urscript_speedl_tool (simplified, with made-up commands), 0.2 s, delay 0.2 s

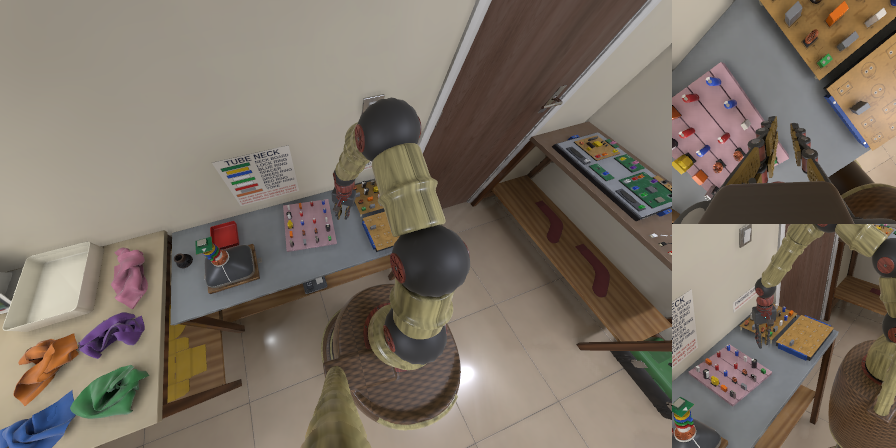R 34 898 543, 0 100 0, 94 0 -33, 21. Camera 998, 0 88 48, 100 0 0

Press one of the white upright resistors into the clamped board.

speedl(in_tool([0.022, -0.131, 0.033, -0.01, -0.01, -0.86]), a=5)
rq_move(215)
